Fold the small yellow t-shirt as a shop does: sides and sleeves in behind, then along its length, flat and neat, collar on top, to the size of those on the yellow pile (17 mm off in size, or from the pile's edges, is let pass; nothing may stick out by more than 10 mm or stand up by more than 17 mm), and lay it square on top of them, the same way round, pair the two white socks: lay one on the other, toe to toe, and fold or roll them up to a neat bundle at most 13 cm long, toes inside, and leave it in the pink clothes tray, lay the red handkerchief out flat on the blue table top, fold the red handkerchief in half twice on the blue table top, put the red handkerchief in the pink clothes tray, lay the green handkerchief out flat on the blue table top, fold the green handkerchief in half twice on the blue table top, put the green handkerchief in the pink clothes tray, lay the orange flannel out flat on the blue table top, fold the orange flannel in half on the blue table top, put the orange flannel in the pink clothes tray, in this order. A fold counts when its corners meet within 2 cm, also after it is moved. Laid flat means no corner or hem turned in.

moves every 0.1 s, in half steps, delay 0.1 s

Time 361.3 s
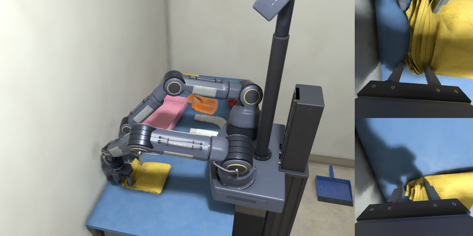C538 R440795532507599491596491474056e494683544 L431795499511599506596491473056e467685454

R506504500498500499493 L506504500498500499493
L506502500499500497500
R507504498501500498500 L506504500501500498496
R507504498501500498496 L507504498
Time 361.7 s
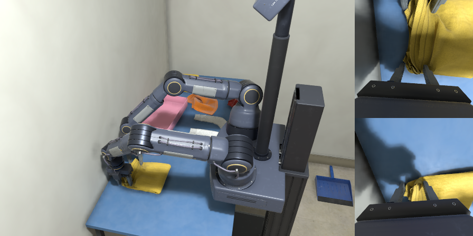C538 R441795532508599491596490474049e494684544 L432795499513599506596489473045e467685454

R507502498499500497493 L507504498498500499497
R506504500 L509504499499500497500
R506504500500500500497 L506504500499500497496
R507504498501500498500 L507504498
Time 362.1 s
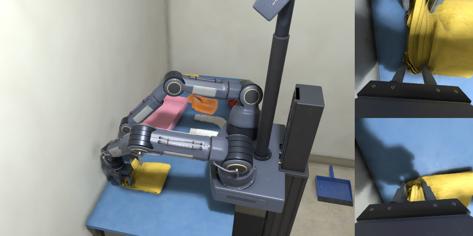C538 R442795532510599490596488474040e494684544 L432795499514599505596487474039e467686454

R506504500501500498496 L506504500500500500496
R506504500499500497500 L507504498501500498500
R506504500498500499496 L507504498499502497497
R507504498 L509504499
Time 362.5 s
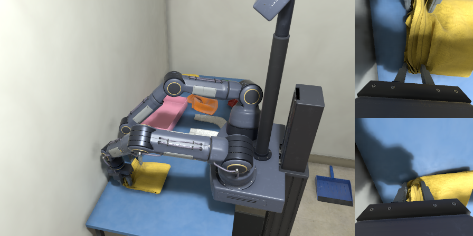C538 R442795532512599490595486474032e494684544 L433795498516599505595486473033e467686454

R507504498501500498496 L508504501498500499496
R509504499 L507504498
R506506500499500497496 L507504498499500497496
R508504501
